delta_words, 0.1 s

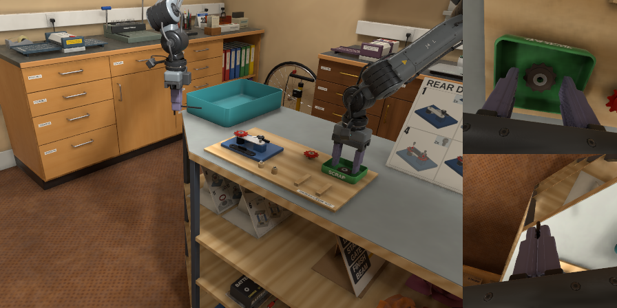R -162 417 1143, 0 100 0, 16 0 99, 4. L 359 510 950, 0 100 0, -74 0 67, 54. Base. Camera 1409, 2 46 89, 100 -4 0

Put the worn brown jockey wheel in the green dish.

R right 0 close 4 L left 3 up 25 away 3 ccw 9 open 3 B500500500
